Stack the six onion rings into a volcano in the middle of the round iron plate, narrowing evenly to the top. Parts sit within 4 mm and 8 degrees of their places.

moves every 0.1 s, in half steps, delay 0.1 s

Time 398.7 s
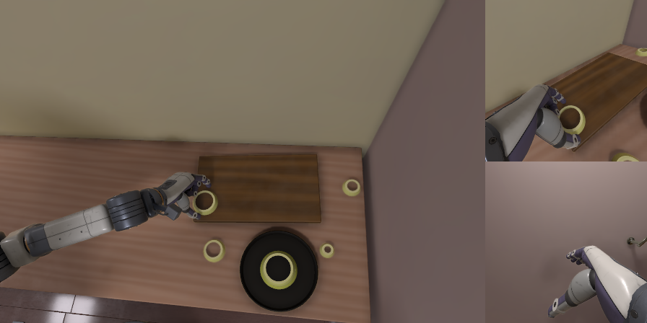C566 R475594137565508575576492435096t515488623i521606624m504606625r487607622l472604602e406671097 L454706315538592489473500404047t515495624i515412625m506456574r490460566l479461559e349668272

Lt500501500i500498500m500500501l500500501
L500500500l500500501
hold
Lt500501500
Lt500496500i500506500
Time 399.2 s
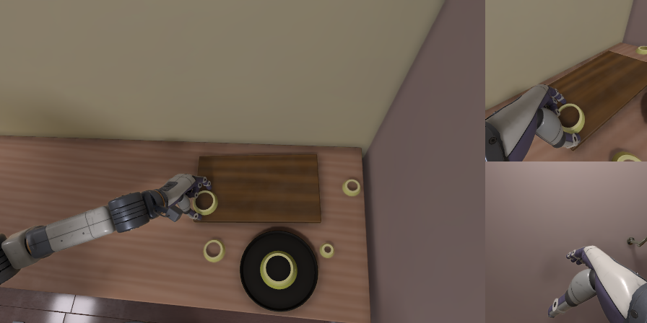C566 R475594137565508575576492435096t515488623i521606624m504606625r487607622l472604602e406671097 L454707315538592490473500404046t515495624i515411625m506456574r491459566l479461560e348669271

hold
Lt500496500i500506500
Lt500496500i500505500
Lt500498500i500503500
Lt500495500i500506500m500500497r500500497l500500498
Ll501500497
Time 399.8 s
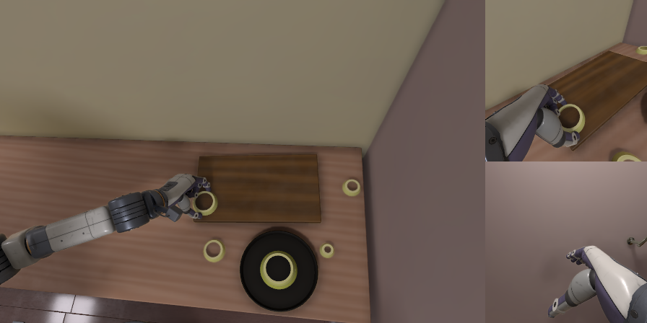C566 R475594137565508575576492435096t515488623i521606624m504606625r487607622l472604602e406671097 L454707315538592490473500404040t515492624i515418625m506456573r491459565l479461559e348669271

Lt500494500m500500497
Lt501493500i501506500m500500497r499500497l501500497
Lm500500497
Lm500500497r500500497
L500488500t500494500m500500497r500499498l500499498
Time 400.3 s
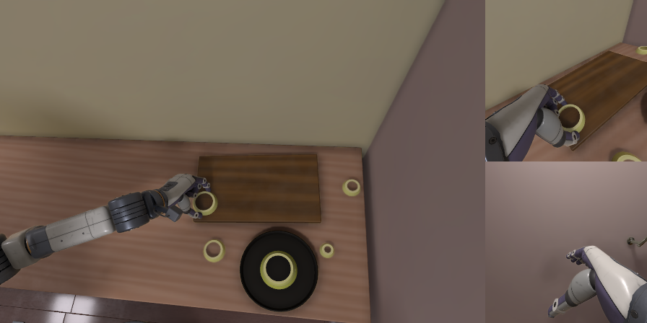C566 R475594137565508575576492435096t515488623i521606624m504606625r487607622l472604602e406671097 L454707315538592490473500404039t515491625i515418625m506456569r490460561l479461555e348669271

L503476499
L512464491500504500500
L526460476500508500500e515492526
L546468460500510500500e531500526
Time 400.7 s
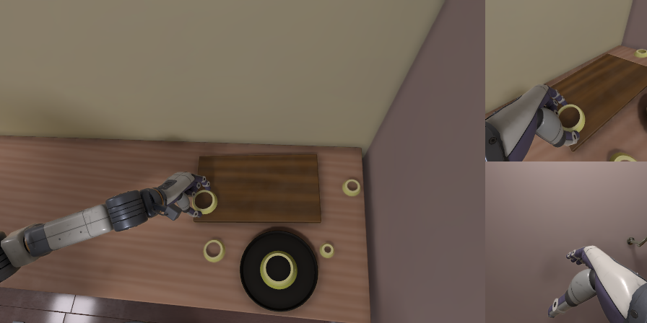C566 R475593137565508575576492435096t515488623i521606624m504606625r487607622l472604602e406671097 L455701314538592489471500404038t515491625i515419625m506456566r490459559l479460554e350667275

L561480446499512502500
L571488438500516500500
L573492435500518500500
L574494433500520500500e564514518
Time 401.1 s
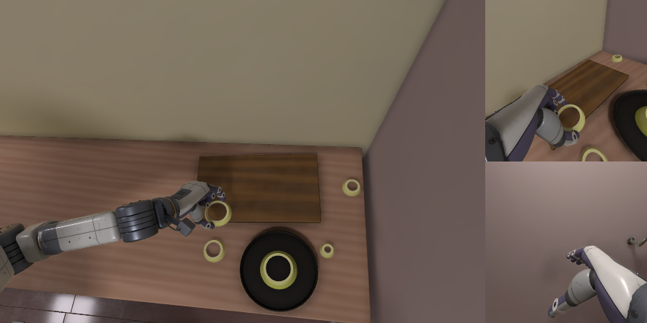C566 R475594137565508575576492435096t515488623i521606624m504606625r487607622l472604602e406671097 L468697302536592485462500408038t515491625i515419625m506456566r490459559l479460554e361671278

L575494436500520500500e566510519
L575494436500520500500e569510514
L573494435498520499500e570510508
L573496435498518499500e571510503
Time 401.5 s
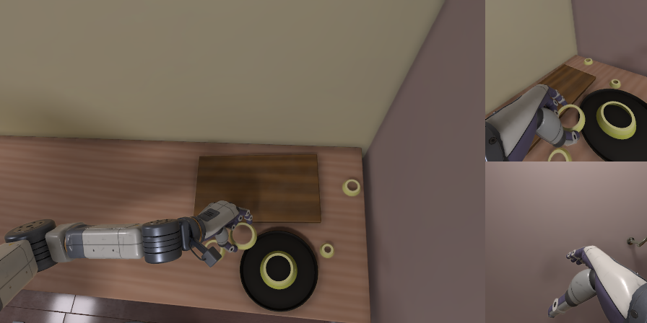C566 R475593137565508575576492435096t515488623i521606624m504606625r487607622l472604602e406671097 L482696289534592481450500413038t515491625i515419625m506456566r490459559l479460554e372672281

L569500437500514500500e572510497
L560504448500512500500
L548506457500510500500
L527504475
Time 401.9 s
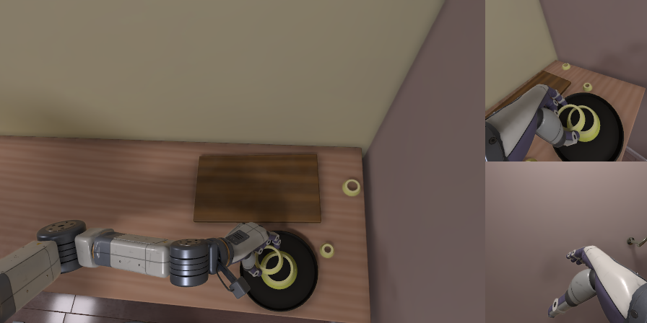C566 R475594137565508575576492435096t515488623i521606624m504606625r487607622l472604602e406671097 L498696275531592477440500420038t515491625i515419625m506456566r490459559l479460554e389675280

L511502490
hold
hold
L500500500
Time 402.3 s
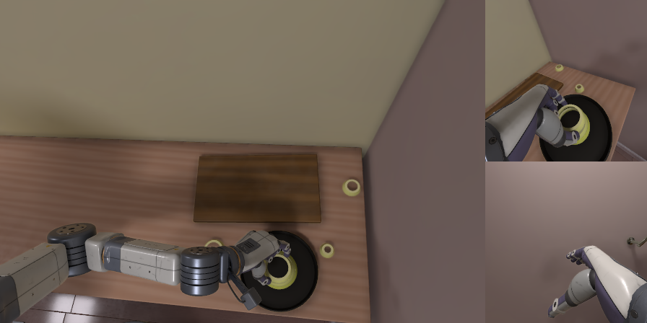C566 R475593137565508575576492435096t515488623i521606624m504606625r487607622l472604602e406671097 L501697273531592476439500421038t515491625i515419625m506456566r490459559l479460554e391675279

hold
L500502500
L500514500499500497500
L502528501
L502526501
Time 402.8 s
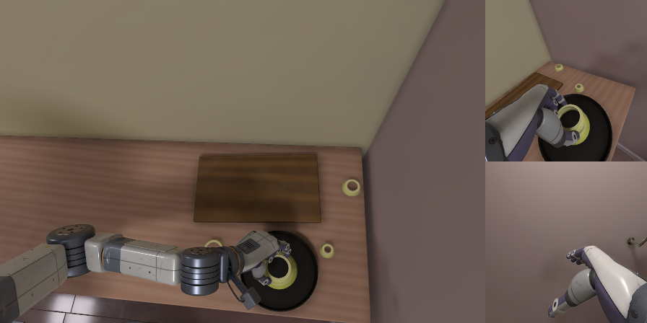C566 R475594137565508575576492435096t515488623i521606624m504606625r487607622l472604602e406671097 L501700273532592476439501421038t515491625i515419625m506456566r490459559l479460554e390676278

L501516503
L499506502
hold
hold
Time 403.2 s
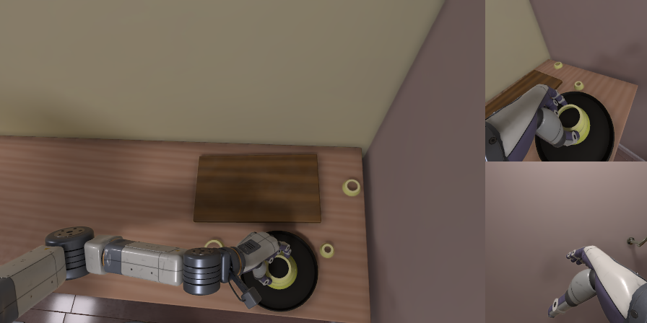C566 R475594137565508575576492435096t515488623i521606624m504606625r487607622l472604602e406671097 L501702273532592476439501421038t515491625i515419625m506456566r490459559l479460554e389676278

hold
Lt501496500i500504500
Lt500499500i500501500
Lt500501500i500499500
Lt499503500i500497500
